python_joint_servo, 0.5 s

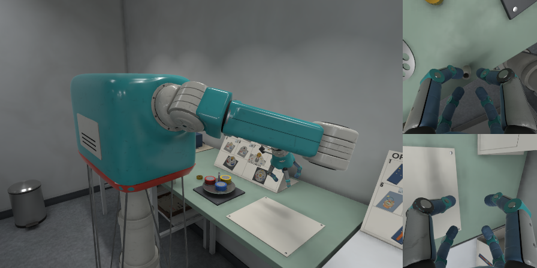R joints 48 65 -61 116 -130 71 -67, 479 -297 137, 43 -1 -90, 59 -75 29, 59, tips 0 -36 123, 37 0 123, 0 36 123, -36 0 123. L joints 45 45 -73 127 -126 88 3, 284 166 57, 0 -2 -100, 10 -99 2, 31, tips 0 22 123, 22 0 123, 0 -22 123, -22 0 123. Torso joints 577. Base. Camera -322 -720 532, 64 73 -26, 75 -66 0
right.servo_j([0.846, 1.128, -1.061, 2.016, -2.275, 1.246, -1.166])
right.gripper.move(0.059)
right.move_thumb(0.000, -0.036, 0.123)
right.move_index(0.037, 0.000, 0.123)
right.move_middle(0.000, 0.036, 0.123)
right.move_ring(-0.036, 0.000, 0.123)
left.servo_j([0.789, 0.790, -1.281, 2.208, -2.195, 1.536, 0.058])
left.gripper.move(0.031)
left.move_thumb(0.000, 0.022, 0.123)
left.move_index(0.022, 0.000, 0.123)
left.move_middle(0.000, -0.022, 0.123)
left.move_ring(-0.022, 0.000, 0.123)
torso.move(0.577)
base.move(0.000, 0.000, 0.000)

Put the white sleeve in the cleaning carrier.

right.servo_j([0.845, 1.128, -1.061, 2.016, -2.274, 1.245, -1.166])
right.move_index(0.037, 0.000, 0.124)
left.servo_j([0.763, 0.811, -1.295, 2.192, -2.221, 1.502, 0.032])
